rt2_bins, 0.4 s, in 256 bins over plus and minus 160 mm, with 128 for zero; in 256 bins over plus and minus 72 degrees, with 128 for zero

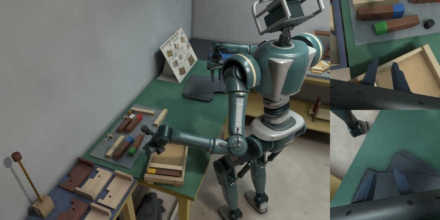R 428 8 141, -19 3 -98, 14 99 0, 40. L 131 644 90, 49 13 -86, 24 -97 -2, 30. Base. Camera -663 980 989, 70 -38 -60, -50 -87 -3

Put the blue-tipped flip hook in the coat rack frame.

0 128 128 128 128 128 128 161 181 151 130 126 139 78 186 128 128 128
